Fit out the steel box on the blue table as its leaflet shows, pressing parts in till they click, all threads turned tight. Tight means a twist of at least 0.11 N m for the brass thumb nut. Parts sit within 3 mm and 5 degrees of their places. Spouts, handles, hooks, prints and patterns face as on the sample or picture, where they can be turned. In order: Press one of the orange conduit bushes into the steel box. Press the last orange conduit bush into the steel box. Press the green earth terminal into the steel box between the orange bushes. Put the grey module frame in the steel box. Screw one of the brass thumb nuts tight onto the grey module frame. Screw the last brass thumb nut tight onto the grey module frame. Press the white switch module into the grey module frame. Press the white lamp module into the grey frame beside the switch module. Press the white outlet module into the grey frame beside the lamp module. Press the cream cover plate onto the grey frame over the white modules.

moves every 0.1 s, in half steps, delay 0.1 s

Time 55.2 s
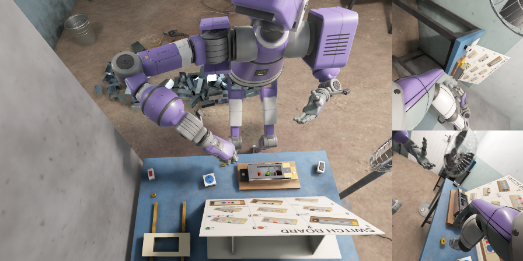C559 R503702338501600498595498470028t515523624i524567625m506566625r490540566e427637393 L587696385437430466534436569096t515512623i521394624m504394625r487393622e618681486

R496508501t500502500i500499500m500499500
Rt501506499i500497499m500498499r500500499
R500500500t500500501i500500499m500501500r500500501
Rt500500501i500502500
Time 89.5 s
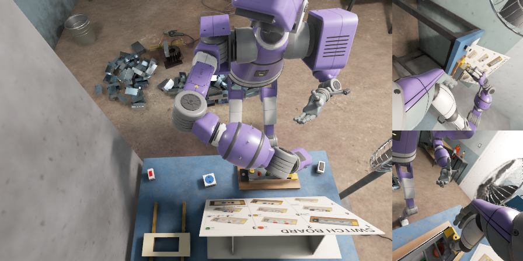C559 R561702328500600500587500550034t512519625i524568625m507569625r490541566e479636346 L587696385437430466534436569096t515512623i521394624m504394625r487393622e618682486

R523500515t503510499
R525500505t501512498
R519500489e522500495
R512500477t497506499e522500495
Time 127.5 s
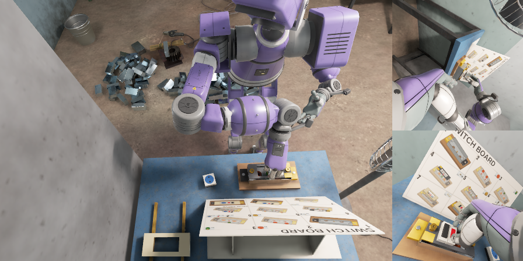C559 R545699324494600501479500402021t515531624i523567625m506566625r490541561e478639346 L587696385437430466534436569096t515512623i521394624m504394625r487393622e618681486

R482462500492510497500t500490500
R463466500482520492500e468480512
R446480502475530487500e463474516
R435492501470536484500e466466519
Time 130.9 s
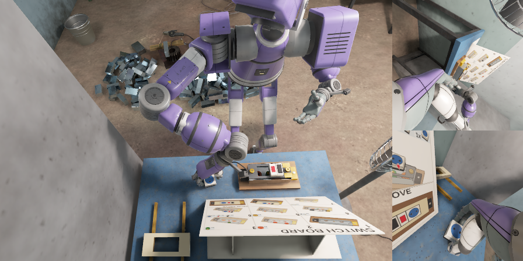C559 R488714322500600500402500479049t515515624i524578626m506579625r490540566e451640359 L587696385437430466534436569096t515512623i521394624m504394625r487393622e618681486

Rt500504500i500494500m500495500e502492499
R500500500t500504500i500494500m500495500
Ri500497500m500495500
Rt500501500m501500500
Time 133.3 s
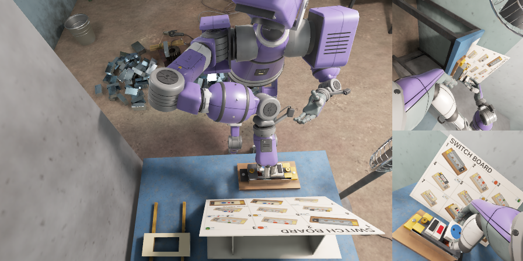C559 R538692325500600501500501400037t514520624i525572626m506572625r490542556e465621354 L587696385437430466534436569096t515512623i521394624m504394625r487393622e618681485

hold
hold
R499514498500504497500
R497528497500506497500t504526493r500501500
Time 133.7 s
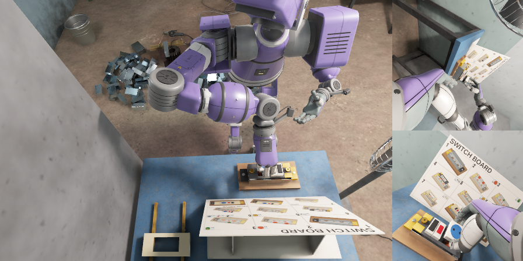C559 R538692325500600500500500400037t514520624i525572626m506572625r490542556e465621354 L587696385437430466534436569096t515512623i521394624m504394625r487393622e618681485

R496530495500504497500
R497526497502504499500
R499522498
R500518500
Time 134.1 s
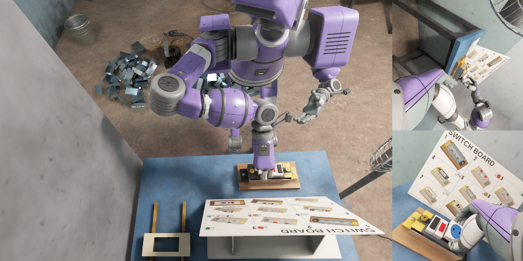C559 R537698324502600501496501400037t515520624i525572626m506572625r490543556e465625353 L587696385437430466534436569096t515512623i521394624m504394625r487393622e618681485

R501518502e505504496
R500516500
R500510500
hold
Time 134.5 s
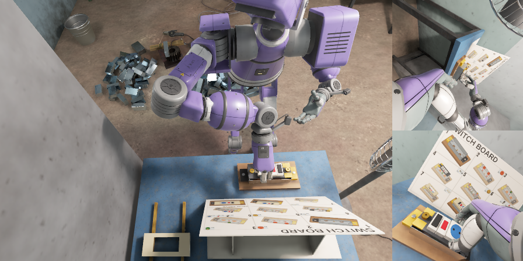C559 R537702325502600501496501400037t516520624i525572626m506572625r490543556e466627352 L587696385437430466534436569096t515512623i521394624m504394625r487393622e618681485

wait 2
R500502500t504537487i497480494m499483494
R500508500t505542483i497478493m499481492
R500514500t505544482i497476492m499479492
R500518500
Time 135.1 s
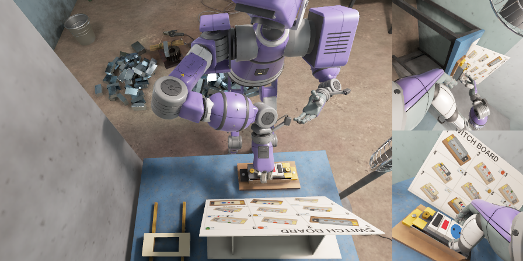C559 R537702325502600501496501400037t515520624i524571625m506572625r490543556e466627352 L587696385437430466534436569096t515512623i521394624m504394625r487393622e618681485

R498522501500500500500
R498526501
R498530501
R498530501
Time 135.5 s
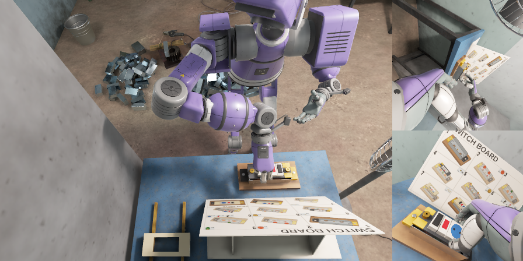C559 R537703325502600499496499400036t515520624i524571625m506572624r490543556e466628352 L587696385437430466534436569096t515512623i521394624m504394625r487393622e618681485

R498532501
hold
R498532501
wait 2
R500500497t502524494i498488497m500490497
R502498499t500501500i500499500m500499500
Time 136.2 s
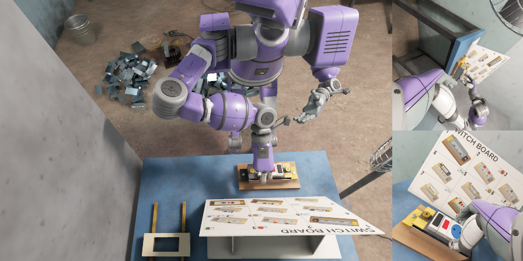C559 R537703324502600500496500400036t515520624i524571625m506571624r490543556e466629352 L587696385437430466534436569096t515512623i521394624m504394625r487393622e618681485

R502486499t500499500i500501500m500500499
R496468501t500499500i500502500m500502500
R473454497492500497500t500499500i500502500m500502500
R445454492485500495500t500497500i500504500m500504501r500499502e437476543
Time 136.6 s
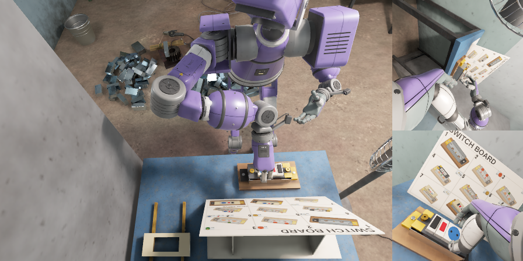C559 R537698324502600500496500400040t515518624i524572625m506573624r490543556e465627353 L587696385437430466534436569096t515512623i521394624m504394625r487393622e618681485

R420468487479500497500t500493500i500509500m500510501r500499505
R406482483475500498500t500488500i500514500m500515500r500497506
R402492478473498499500t500485500i500517500m500518500r500498507
R400496475473500502500t500487500i500514500m500514500r500499505e420530579
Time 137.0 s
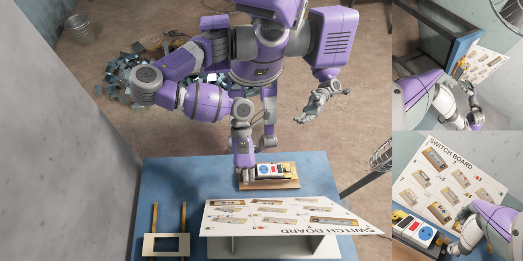C559 R519692320505598483496483401061t514509624i524584625m506585625r490541561e449626364 L587696385437430466534436569096t515512623i521394624m504394625r487393622e618681485

R404498471475500505500m500507500r500500504e436526576
R408498466480500507500e445528574
R409500462484500509500e455536568
R410502456488502510500e463532558
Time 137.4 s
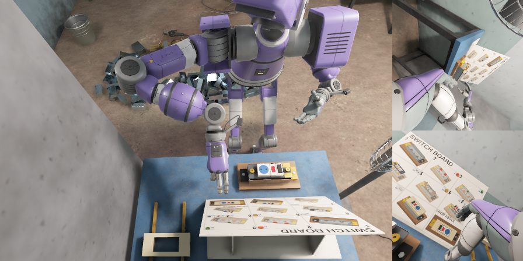C559 R498691313501594467498467406082t514498624i524595625m506595625r490540566e433632381 L587696385437430466534436569096t515512623i521394624m504394625r487393622e618681486

R412504449492502509500
R415504444498502507500
R419506440505500506500
R420506434510500505500
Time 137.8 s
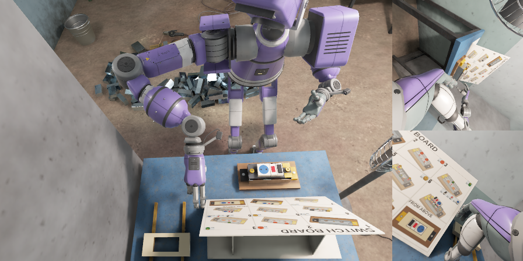C559 R479692301495593463499463407082t514498624i524595625m506595625r490540566e427637391 L587696385437430466534436569096t515512623i521394624m504394625r487393622e618681485

R426508429515500503500
R429512424520500501500
R435514421524500498500
R437516417527500495500e541488431
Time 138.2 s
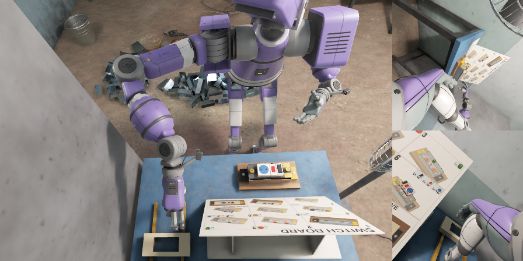C559 R463694286494597476500476403082t514498624i524595625m506595625r490540566e430635387 L587696385437430466534436569096t515512623i521394624m504394625r487393622e618681485

R444520416526500493500e548504421
R453528421526500493500e560522417
R468534438520500496500e558532426
R479540457513500497500e548538445
